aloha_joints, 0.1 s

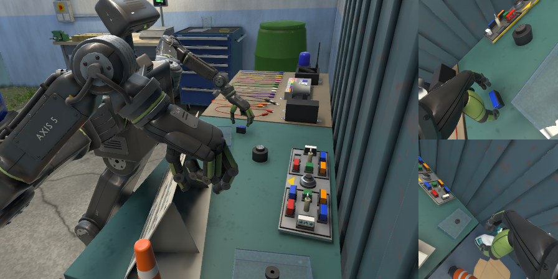R joints 108 82 -66 101 97 -94 7, 403 -417 383, 1 0 -100, 96 26 0, 35, tips 15 22 124, 24 72 125, 7 72 125, -10 40 66, -22 39 60. L joints 69 119 -101 120 92 -22 -12, 264 490 55, 0 0 -100, -99 12 0, 60, tips 15 -9 124, 24 -84 125, 6 -84 125, -10 -40 66, -21 -39 59. Torso joints 462. Base. Camera 543 -759 660, -30 83 -48, 95 31 -5
[1.203, 2.077, -1.769, 2.096, 1.602, -0.388, -0.203, 0.62, 0.015, -0.009, 0.124, 0.024, -0.084, 0.125, 0.006, -0.084, 0.125, -0.010, -0.040, 0.066, -0.021, -0.039, 0.059, 1.890, 1.428, -1.150, 1.758, 1.697, -1.636, 0.117, 0.37, 0.015, 0.022, 0.124, 0.024, 0.072, 0.125, 0.007, 0.072, 0.125, -0.010, 0.040, 0.066, -0.022, 0.039, 0.060, 0.462, 0.000, 0.000, 0.000]

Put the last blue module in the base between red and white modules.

[1.190, 2.045, -1.814, 2.077, 1.560, -0.332, -0.177, 0.63, 0.015, -0.010, 0.124, 0.024, -0.084, 0.125, 0.006, -0.084, 0.125, -0.010, -0.040, 0.066, -0.021, -0.039, 0.059, 1.890, 1.428, -1.150, 1.758, 1.697, -1.636, 0.117, 0.37, 0.015, 0.021, 0.124, 0.024, 0.071, 0.125, 0.007, 0.072, 0.125, -0.010, 0.041, 0.066, -0.021, 0.039, 0.060, 0.462, 0.000, 0.000, 0.000]
